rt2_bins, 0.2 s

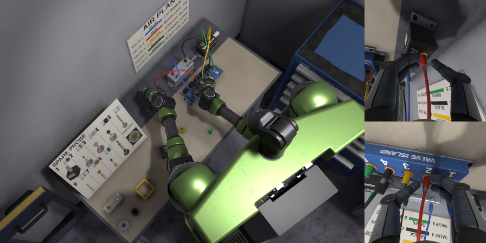R 607 -192 67, 54 2 -84, -38 90 -23, 18, tips 0 -18 145, 12 17 146, -12 18 146. L 700 20 98, 44 -30 -85, 79 58 20, 21, tips 0 20 145, 12 -18 146, -12 -20 147. Base. Camera -82 343 1862, 30 -18 -94, -57 -82 -2

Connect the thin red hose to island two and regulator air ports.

0 121 127 142 128 128 128 216 128 128 128 128 128 128 128 128 128 121 131 142 130 127 128 212 128 128 128 128 128 128 128 128 128 128 128 128
